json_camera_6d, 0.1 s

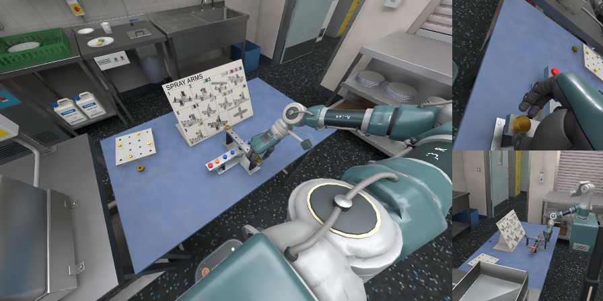R 137 35 627, 0 58 82, -95 25 -18, 30, tips 15 24 125, 24 69 125, 6 69 125, -10 41 62, -22 40 56. Base. Head -35 54. Camera 646, 0 -58 -81
{"arm": {"position": [0.137, 0.035, 0.627], "rotation": [0.310, 0.775, -0.551, -0.951, 0.254, -0.178], "gripper": 0.030, "thumb": [0.015, 0.024, 0.125], "index": [0.024, 0.069, 0.125], "middle": [0.006, 0.069, 0.125], "ring": [-0.010, 0.041, 0.062], "little": [-0.022, 0.040, 0.056]}, "base": [0.000, 0.000, 0.000], "head": [-0.607, 0.949]}

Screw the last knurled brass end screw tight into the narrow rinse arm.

{"arm": {"position": [0.137, 0.036, 0.627], "rotation": [0.582, 0.663, -0.472, -0.813, 0.475, -0.337], "gripper": 0.030, "thumb": [0.016, 0.024, 0.125], "index": [0.024, 0.069, 0.125], "middle": [0.006, 0.070, 0.125], "ring": [-0.010, 0.041, 0.064], "little": [-0.022, 0.040, 0.058]}, "base": [0.000, 0.000, 0.000], "head": [-0.606, 0.949]}
